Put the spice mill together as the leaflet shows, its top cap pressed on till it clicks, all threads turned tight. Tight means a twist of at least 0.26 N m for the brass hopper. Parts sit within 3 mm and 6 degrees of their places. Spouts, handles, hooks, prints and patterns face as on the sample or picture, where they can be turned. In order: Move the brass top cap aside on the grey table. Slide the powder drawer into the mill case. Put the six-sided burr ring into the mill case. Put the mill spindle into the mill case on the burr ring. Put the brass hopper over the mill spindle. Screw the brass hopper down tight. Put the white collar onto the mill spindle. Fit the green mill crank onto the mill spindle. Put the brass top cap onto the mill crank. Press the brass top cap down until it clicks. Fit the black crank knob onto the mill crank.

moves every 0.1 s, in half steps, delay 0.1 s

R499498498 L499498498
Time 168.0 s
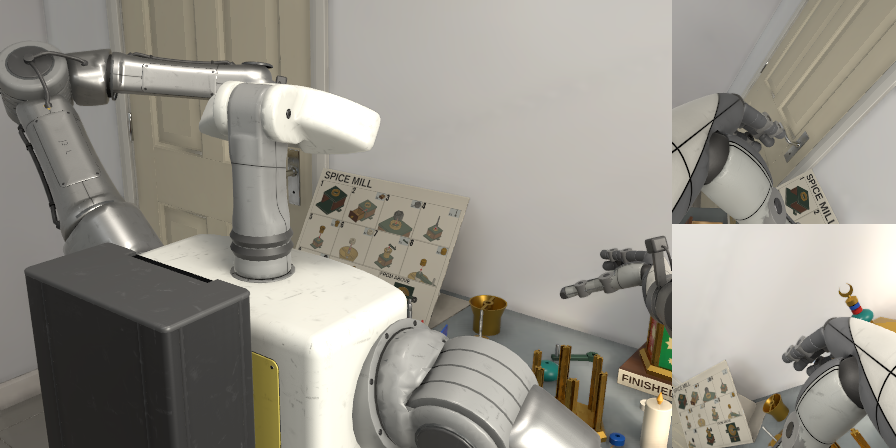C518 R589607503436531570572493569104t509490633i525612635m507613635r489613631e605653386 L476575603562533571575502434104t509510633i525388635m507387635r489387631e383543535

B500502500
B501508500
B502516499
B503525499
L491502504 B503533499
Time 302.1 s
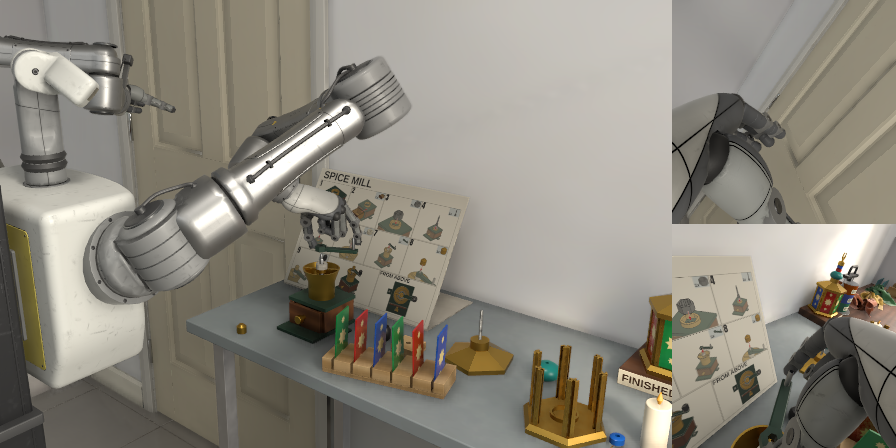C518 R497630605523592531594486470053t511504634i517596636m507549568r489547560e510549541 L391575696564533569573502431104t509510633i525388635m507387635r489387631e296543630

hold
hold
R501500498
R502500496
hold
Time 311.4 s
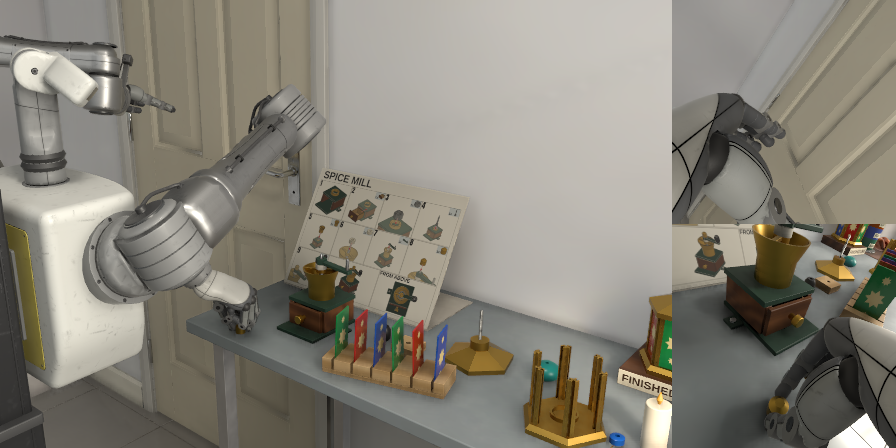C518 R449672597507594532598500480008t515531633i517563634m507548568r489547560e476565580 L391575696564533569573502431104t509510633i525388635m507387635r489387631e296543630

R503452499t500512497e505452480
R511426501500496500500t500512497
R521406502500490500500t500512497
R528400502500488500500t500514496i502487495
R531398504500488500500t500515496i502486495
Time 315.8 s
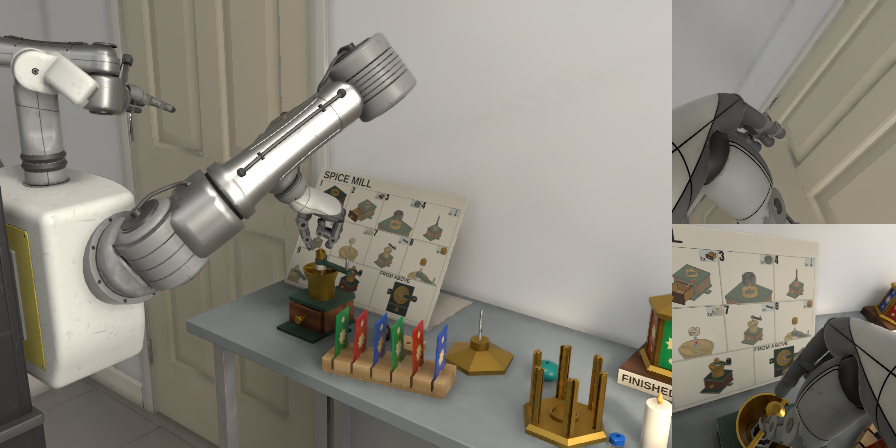C518 R490631606496595532599501510011t515529634i518566635m507548569r489546561e509539528 L391575695564533569573502431104t509510633i525388635m507387635r489387631e296543630

Ri498504500m499499508r500497507
Rt500501500i499500500m499500507r500499507
Rt501505500i500497500
Ri500497500
Ri500497500
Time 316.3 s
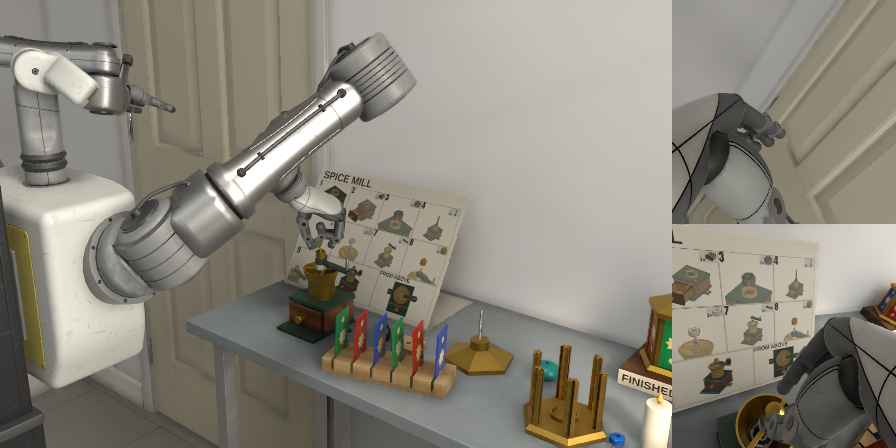C518 R490631606496595531599501510008t516533634i517568635m506547580r489544571e509539528 L391575696564533569573502431104t509510633i525388635m507387635r489387631e296543630

Rt501503500i500497500
Ri500497500
Rt500503500i500496500
Rt500503500i500496500
Ri500496500
Rt500503500i500496500
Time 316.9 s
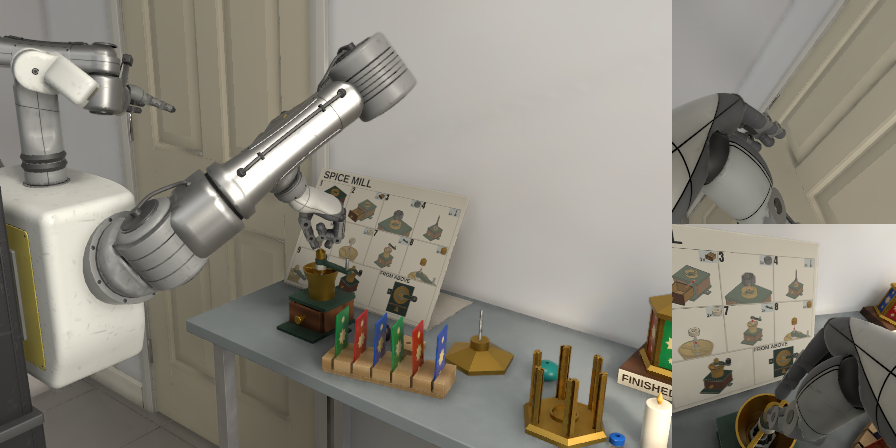C518 R490631606496595531599501510000t517538634i517562635m506547580r489544572e509540528 L391575696564533569573502431104t509510633i525388635m507387635r489387631e296543630

Rt500503500i500496500
Rt500503500i500496500
Rt500503500i500496500
Rt500503500i500496500
Rt500503501
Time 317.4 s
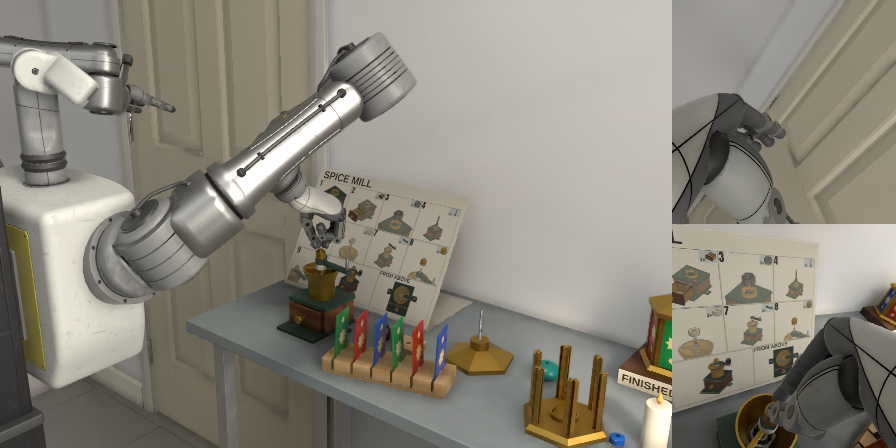C518 R490631606496595531599501510000t517542634i518557636m506547580r489544572e509540528 L391575696564533569573502431104t509510633i525388635m507387635r489387631e296543630

R499502497t500502500
R499506497t501510497i502488496m500500499r500500499
R502510496t502514495i503485495m501500496r500500497
R502514496t503528487i505472486
R502518496t503526488i505473487m500500497r500500497
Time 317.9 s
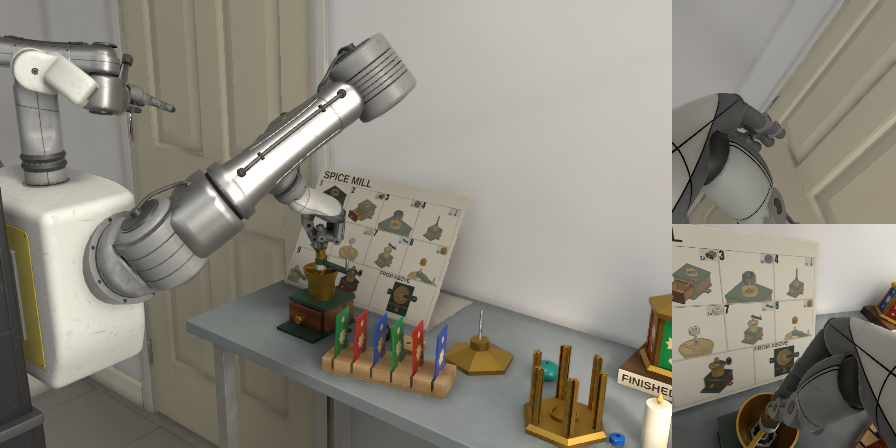C518 R490632606496595532599501510000t517544635i519555636m507547578r489544570e510540529 L391575695564533569573502431104t509510633i525388635m507387635r489387631e296543630

R502522496500500500500t502520492i503479491m500500497r500500497
R501526498t501514495i502484494m500500497r500500497
R501528498t501509497i502490496r500501498
Rt501507498i501492497m500500501
Rt501507498r500500501
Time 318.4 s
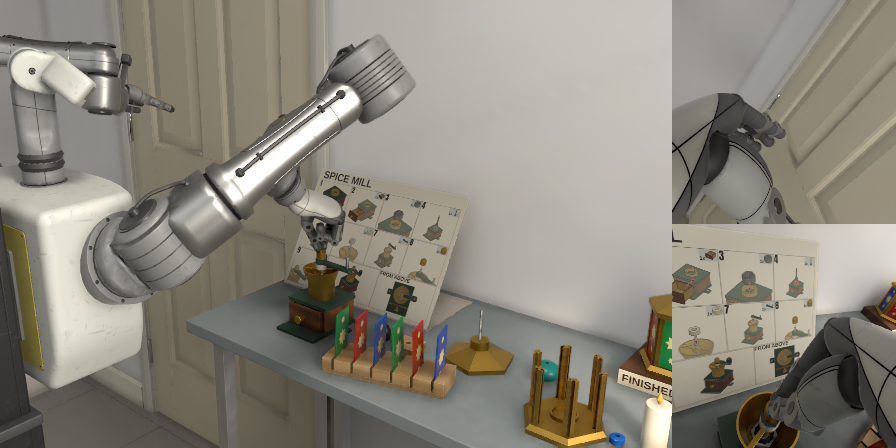C518 R490632606497594533600500510000t517543634i519555636m507547573r489544566e510541529 L391575695564532569573502431104t509510633i525388635m507387635r489387631e297543630

R501518498t501508498m500500502
R498508499t501508497r500499502
R498502499t501508497m500500501
R496498498t501508497
R497494496t501508498
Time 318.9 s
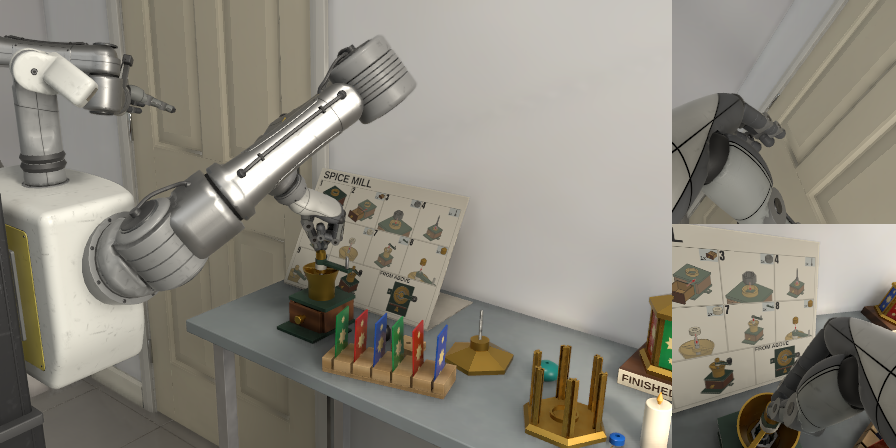C518 R490632607496595532599501510000t517543634i518555635m507547576r489544567e510540529 L391575696564533569573502431104t509510633i525388635m507387635r489387631e296543630

R497492496t501508498
R499494497t501509497
Rt501510497i502490497
Rt501511496i502489496
Rt501512496i502488495m500500499r500501499
R499494497t501512496i502488495
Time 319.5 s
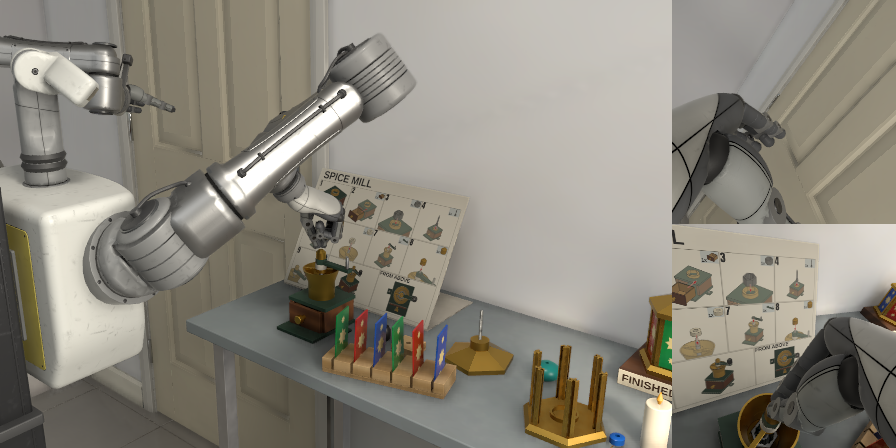C518 R490631607496595532599501510000t517544634i518555636m507547576r489544568e510540529 L391575696564533569573502431104t509510633i525388635m507387635r489387631e296543630

R499474497t500504498i501496498m500500501r500500501
R505454494t498490500i499512501m500500503r500499503e495478473
R527452477500494500500t496479500i497525501m500500505r500499504e509482440
R553462459500486500500t497480500i498522500e528500407
R574478445502482501500e539518383
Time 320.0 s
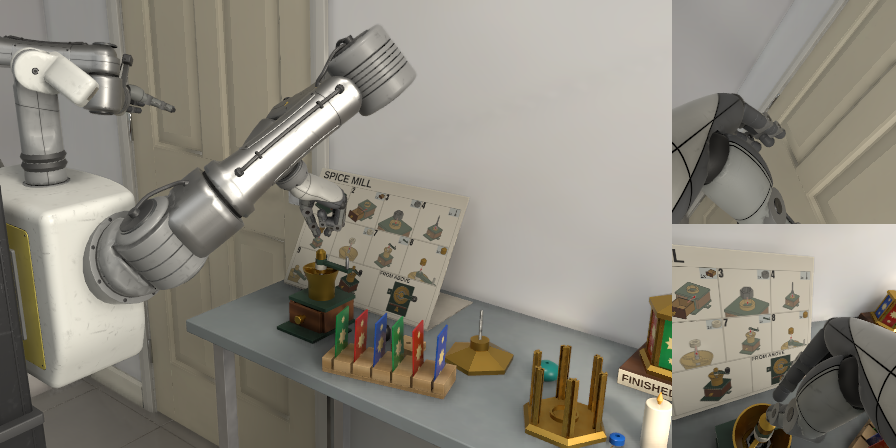C518 R493623604495595531599500513013t515530634i517572636m507547579r489543570e512537516 L391575696564533569573501431104t509510633i525388635m507387635r489387631e296543630

R586494437502480501500e538532376
R586510437500478500500e533542378
R580522441500476500500e526548388
R566550452501476498500e521550417
R552574463501476498500e519550447
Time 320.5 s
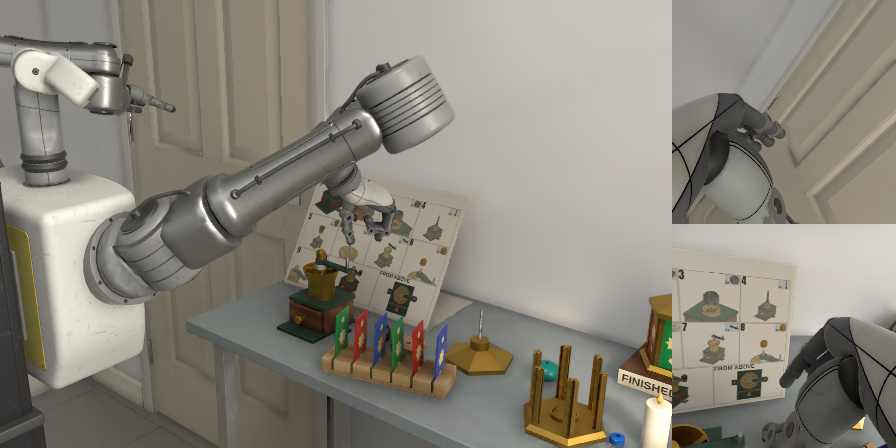C518 R515625589489595530594501533024t514523634i517579635m507547580r489543571e520548485 L391575695564533569573502431104t509510633i525388635m507387635r489387631e296543630

R539590470500478500500e519548469
R535596475502480501500e519544485
R528596480503480499500
R520594486501480498500
R507578499500488500500
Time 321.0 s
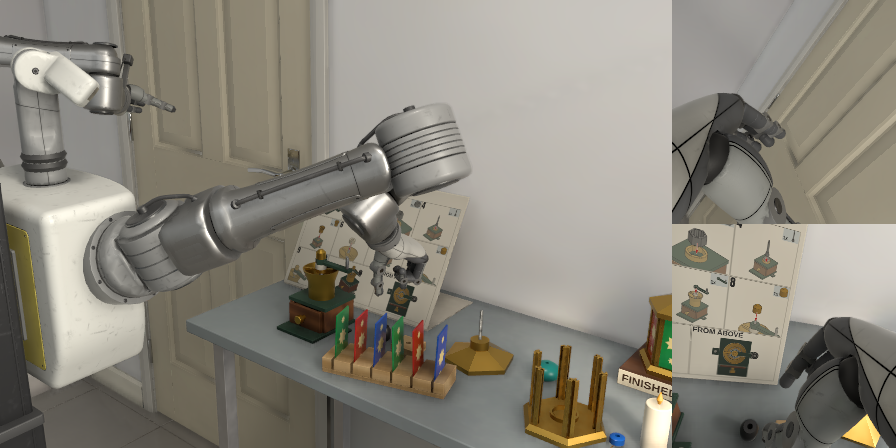C518 R525650582483595528585500552024t514523634i517579635m507547580r489543571e525560481 L391575695564533569573502431104t509510633i525388635m507387635r489387631e296543630

R496556509
R493528510
hold
R496498498
hold
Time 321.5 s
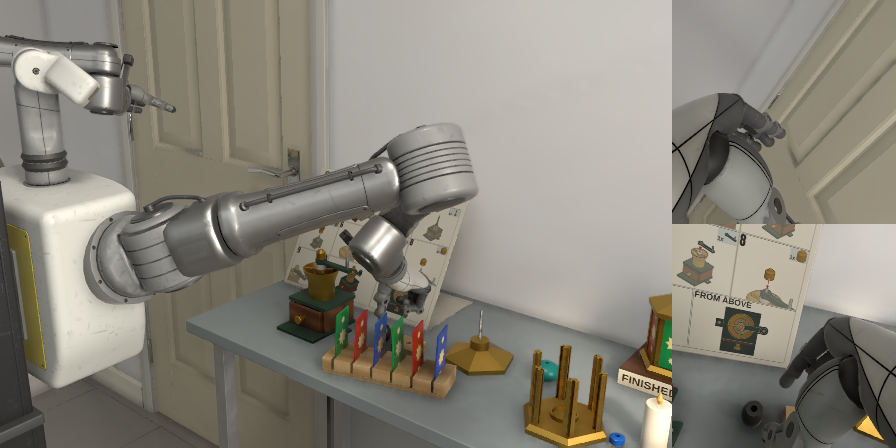C518 R525660583482595527583500555024t514523634i517579635m507547580r489543571e527563485 L391575695564533569573502431104t509510633i525388635m507387635r489387631e296543630

R500502500
R496518509
R489534514
R486538515
R488534516e509518536
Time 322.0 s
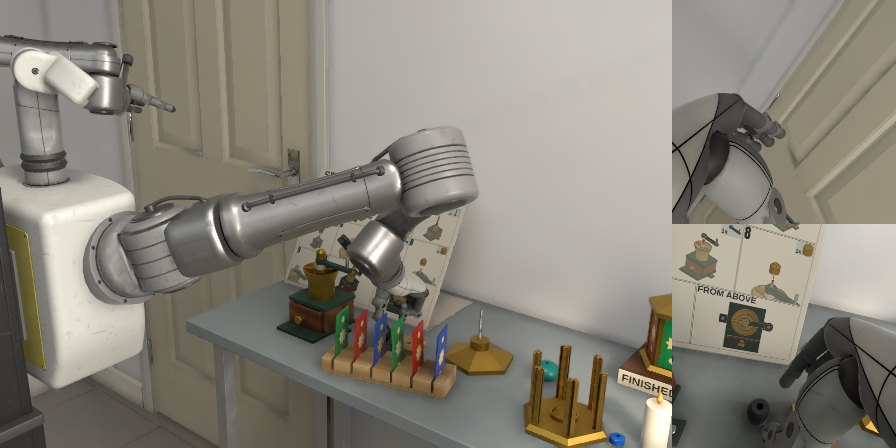C518 R523665585482595527583501555024t514523634i517579635m507547580r489543571e528567490 L391575695564533569573502431104t509510633i525388635m507387635r489387631e296543630

R490526511e507516532
R493516505501500498500e505512518
R495506502e502508514
hold
hold
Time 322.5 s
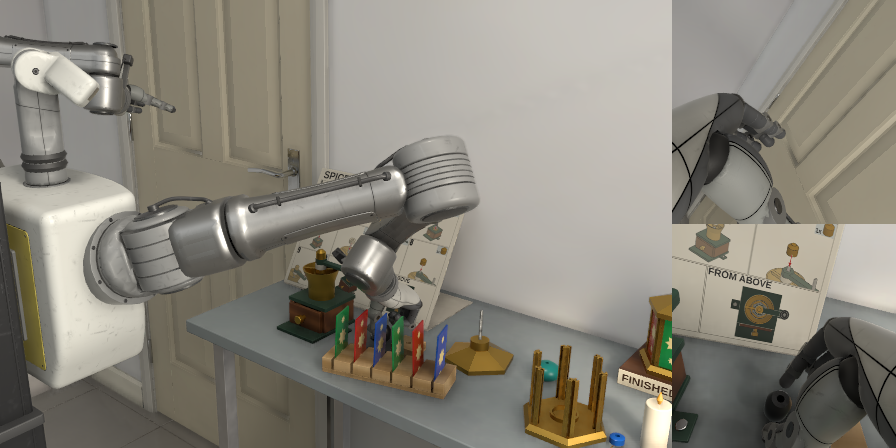C518 R522671588482595527583500555024t514523634i517579635m507547580r489543571e529569495 L391575695564533569573502431104t509510633i525388635m507387635r489387631e296543630

hold
Rt501504500i500497500
Rt501505500i500495500
hold
Rt501504500i500495500
Ri499495500
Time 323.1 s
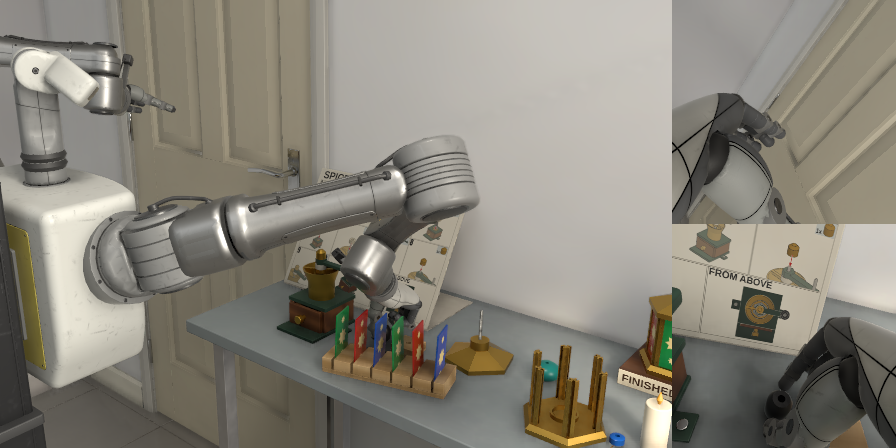C518 R522671588482595527583500555018t515527634i517575635m507547580r489543571e529569495 L391575695564533569573502431104t509510633i525388635m507387635r489387631e296543630

Rt500503500i499495500
Rt500503500i500495500
Ri501494500
Rt501503500i501494500
Rt500502500i500497499
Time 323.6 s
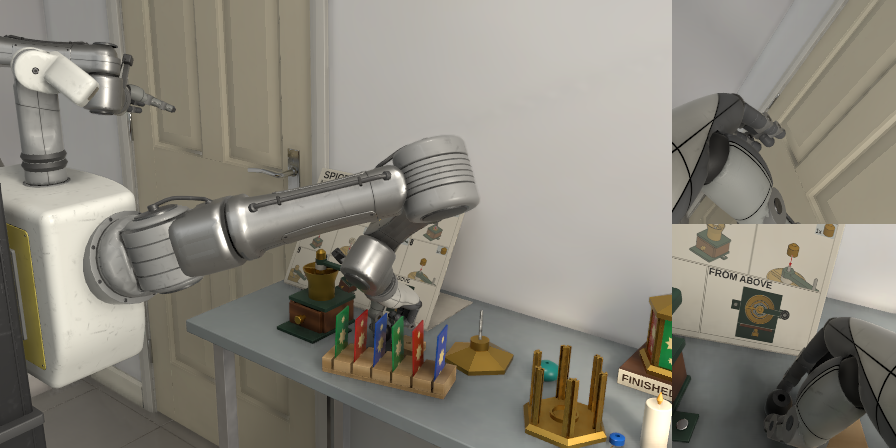C518 R522671588482595527583500555011t515530634i517568636m507547580r489543571e529569495 L391575695564533569573502431104t509510633i525388635m507387635r489387631e296543630

Rt501508498i501493497m500500498r500500498
Rt501514496i502488495m500500496r500500497
R501488498t501515496i502488496r500500497
R498464499t501514496i502487496m500500497r500500497
R496438500t501514496m500500497r500500497
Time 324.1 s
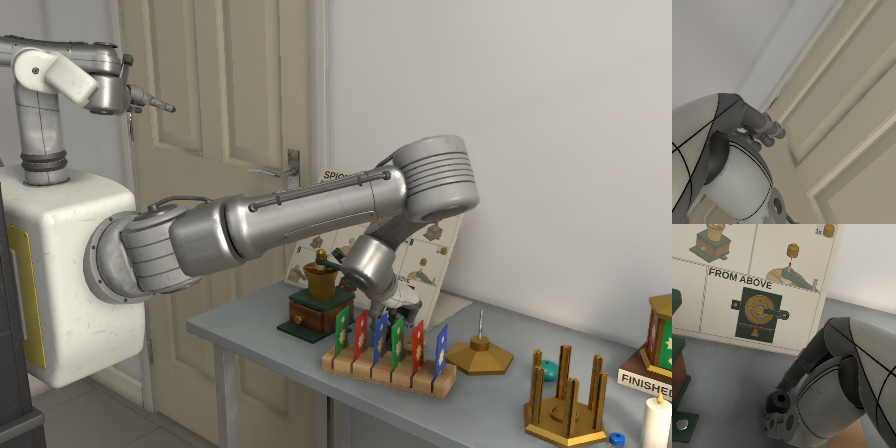C518 R522670588482595527583500555009t515532634i517566635m507547577r489543568e529569494 L391575695564533569573502431104t509510633i525388635m507387635r489387631e296543630

R493416501502500501500t501513496m500500497r500500497
R490402502t501513496m500500497r500501497
R487396505501502503500t501513497m500500497r500501497e477450473
R484396506501502503500t501513497m500500497r500501497e477452473
R484396506t501513497m500500497e479460470
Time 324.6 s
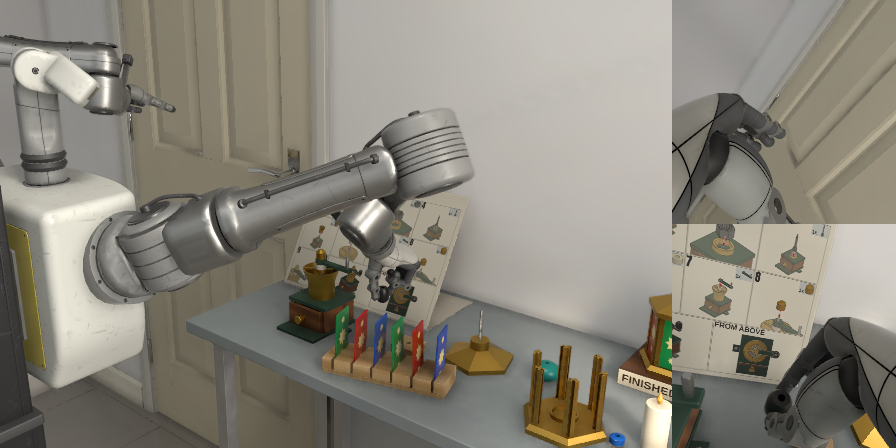C518 R520645589482594529584500554009t516532634i517566635m507547572r489544563e523555485 L391575695564533569573502431104t509510633i525388635m507387635r489387631e296543630

R481400506502500501500t501513496m500500497r500501498e480468477
R473406509503502504500t501513496m500501497e482470487
R453430519t501513496r500502499e488470512
R430470530504500502500t501513496e492472547
R432508529t501513496
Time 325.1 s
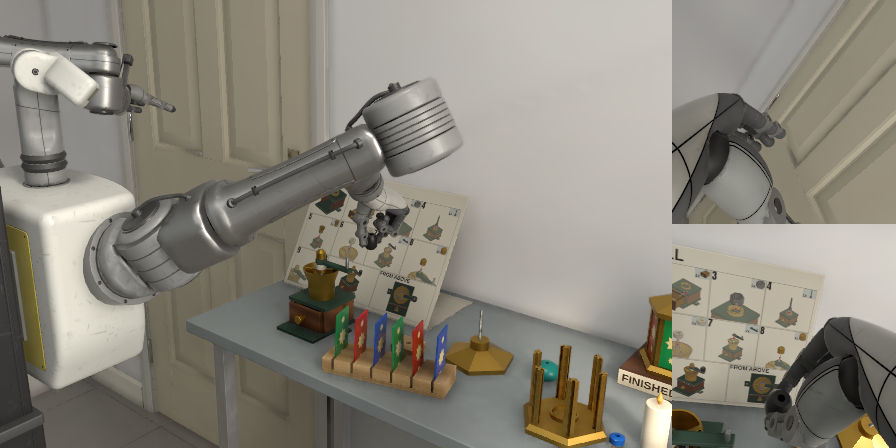C518 R513623591481593530585500553009t516532634i517566635m507548568r489546560e519548482 L391575695564533569573502432104t509510633i525388635m507387635r489387631e296543630

R461536516t501513496
R486538502t501513496
R497518496t501513496
Rt501513497
hold
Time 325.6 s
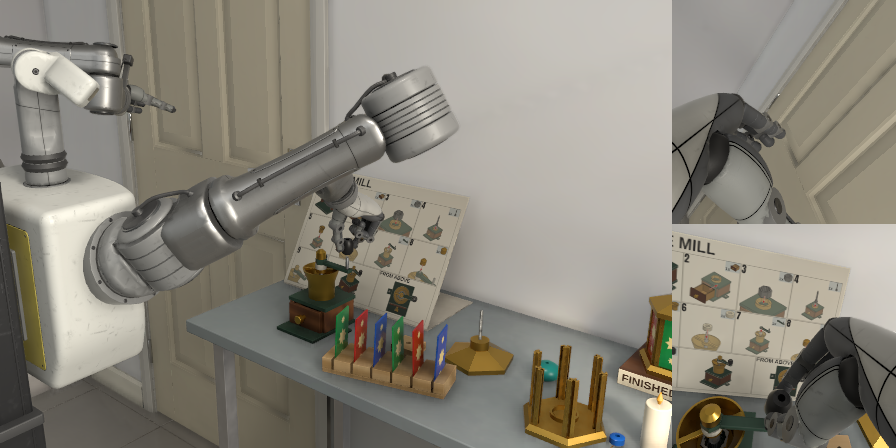C518 R503628596480593532585500553009t516532633i517567635m507548568r489547560e520547492 L391575695564533569573502431104t509510633i525388635m507387635r489387631e296543630

hold
hold
hold
R500504496503500499500
R501508494
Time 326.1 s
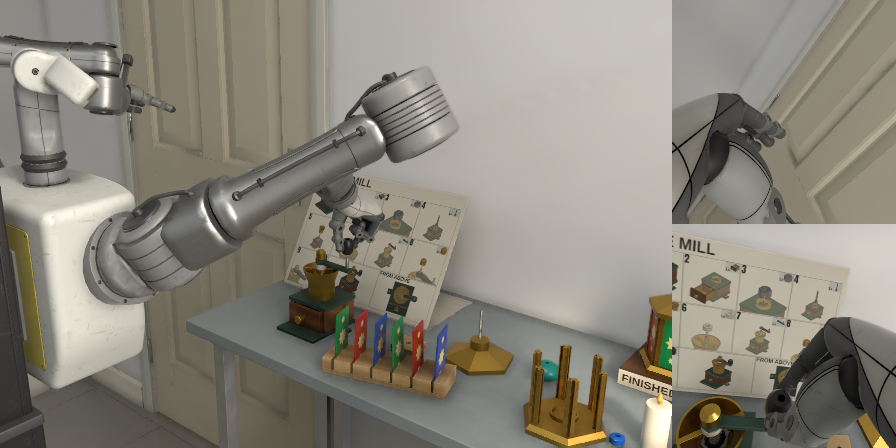C518 R503628596480593532585500553009t516532634i517566635m507548568r489547560e520547492 L391575695564533569573502431104t509510633i525388635m507387635r489387631e296543630

R500508496503500499500
R499508497
R499508497
R499508497
R499510497
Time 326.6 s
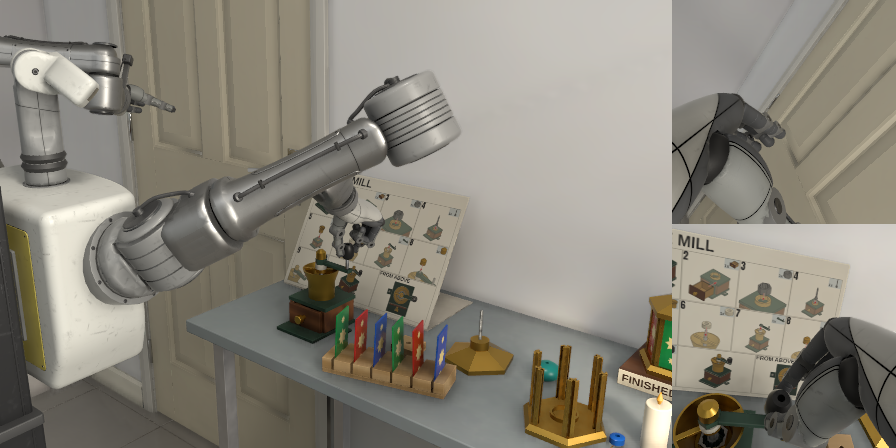C518 R504631595481592533585498553009t516532634i517566635m507548568r489547560e521548492 L391575695564533569573502431104t509510633i525388635m507387635r489387631e296543630

R498510499
R498508499
R498508499
R499508497
R499508497
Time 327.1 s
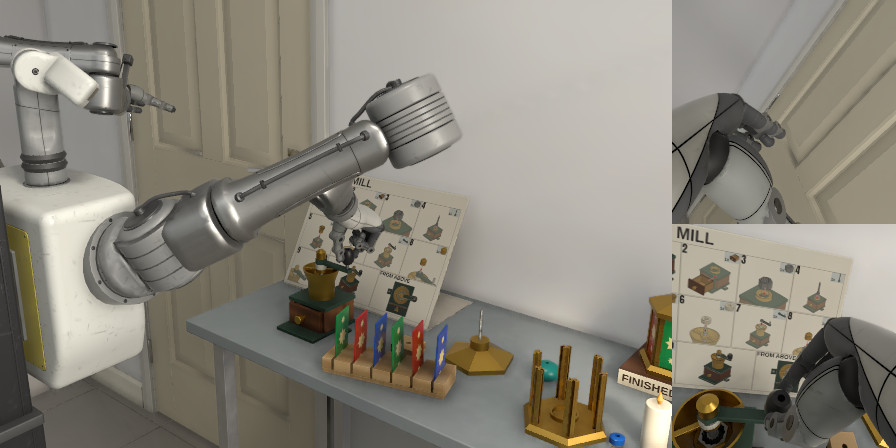C518 R503634596481592533585499553009t516532634i517566635m507548568r489547560e522550493 L391575695564533569573502431104t509510633i525388635m507387635r489387631e296543630

R497510496
R497508496
R499504497
hold
hold
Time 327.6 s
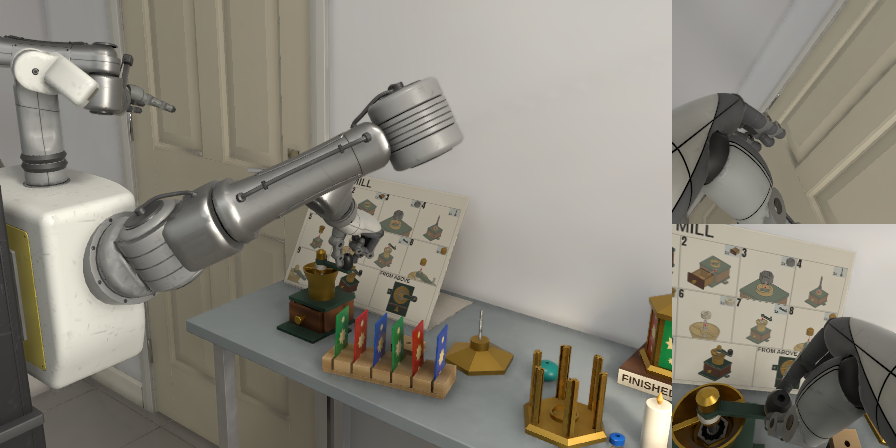C518 R503636595481592533585499553009t516532634i517566635m507548568r489547560e522551494 L391575695564533569573502431104t509510633i525388635m507387635r489387631e296543630

hold
Rt501507498i501494498
Rt500501500i500499500
Rt500499500i500501500
hold
Rt500499500i500501500
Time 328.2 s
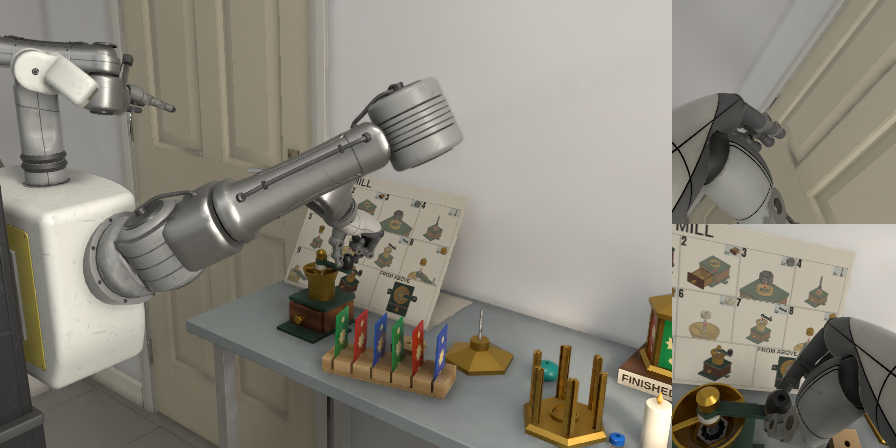C518 R503636595481592533585499553012t515530634i517568635m507548568r489547560e522551494 L391575695564533569573502431104t509510633i525388635m507387635r489387631e296543630

R499496497t500499500
R502478492t499495500i500505500m500500501e495488488
R503456484t499492500i500509500m500500502r500498505e489482468
R503438466i500509500m500498508e486484442
R500430449m499498508r500499506e483490421
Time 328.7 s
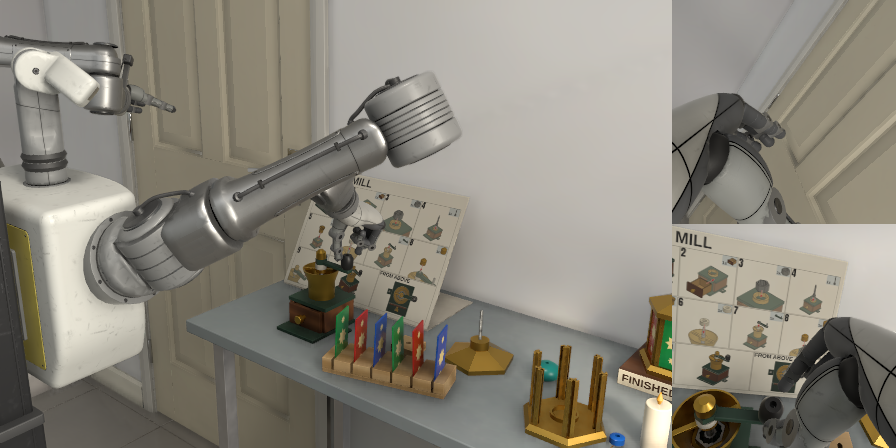C518 R504628592481592533585498553023t514523634i517577635m507548571r489545564e520548486 L391575696564533569573502431104t509510633i525388635m507387635r489387631e296543630

R493432432t500499500m499499508r500499506e481498406
R487440422m500501505r500499505
R485448426500500500500m500501503r500499504
R486458438
R492478463
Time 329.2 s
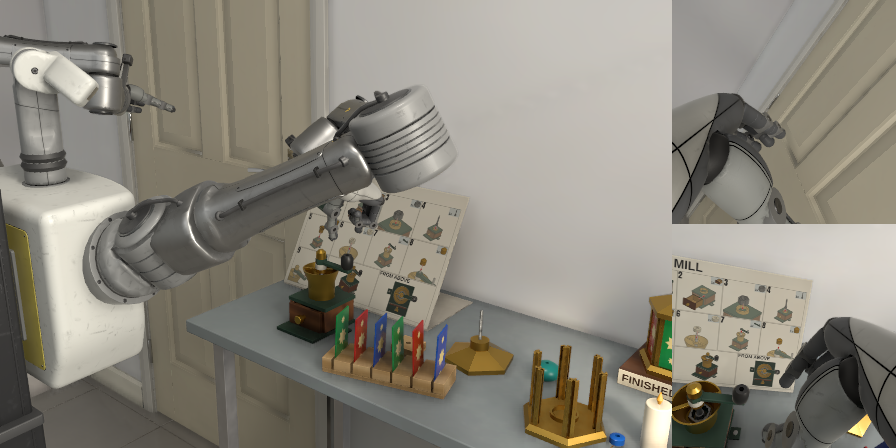C518 R501613574482592534585498553025t514522634i517579635m507547580r489544571e514551462 L391575695564533569573502431104t509510633i525388635m507387635r489387631e296543630

hold
hold
R500498500
hold
hold
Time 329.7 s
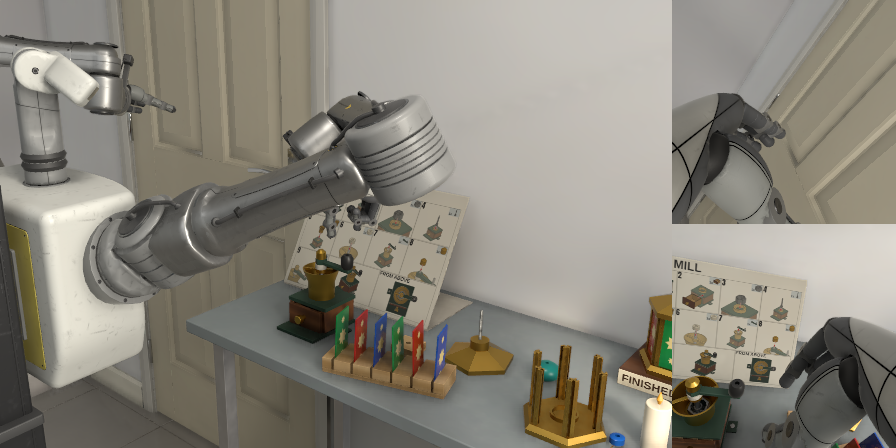C518 R501612572481592533585498553025t514522634i517579635m507547580r489544571e514552460 L391575695564533569573502431104t509510633i525388635m507387635r489387631e296543630

hold
hold
hold
hold
hold
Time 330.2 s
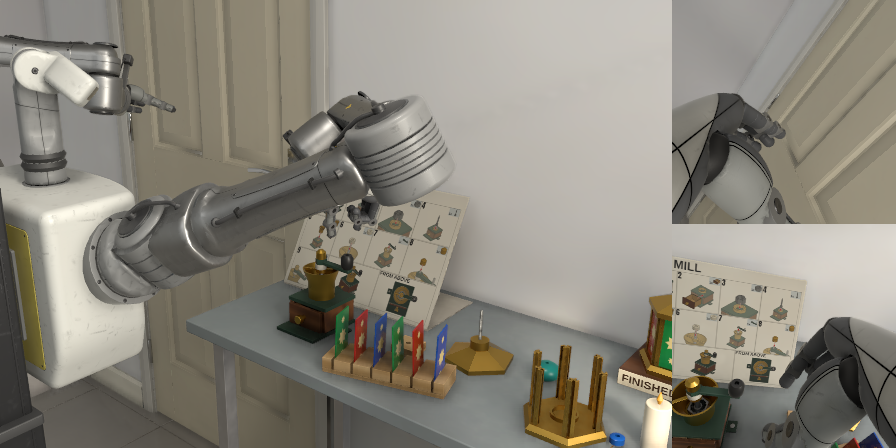C518 R501612572481592533585498553025t514522634i517579635m507547580r489544571e514552460 L391575695564533569573502431104t509510633i525388635m507387635r489387631e296543630

hold
hold
hold
hold
hold
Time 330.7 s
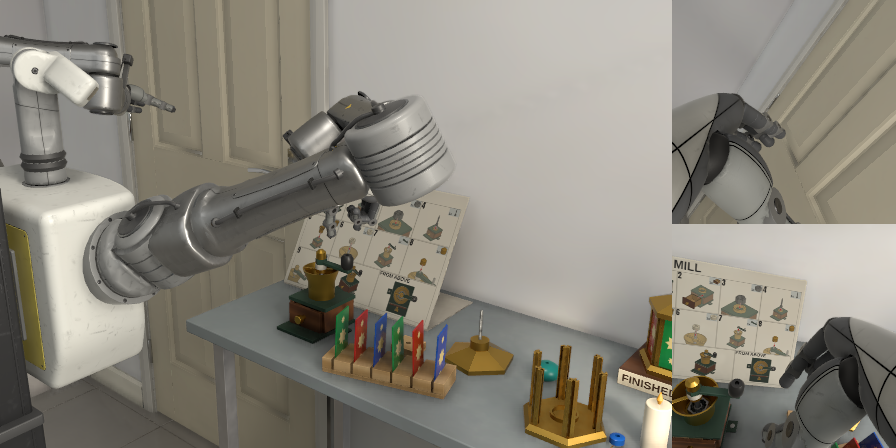C518 R501612572481592533585498553025t514522634i517579635m507547580r489544571e514552460 L391575695564533569573502431104t509510633i525388635m507387635r489387631e296543630

done
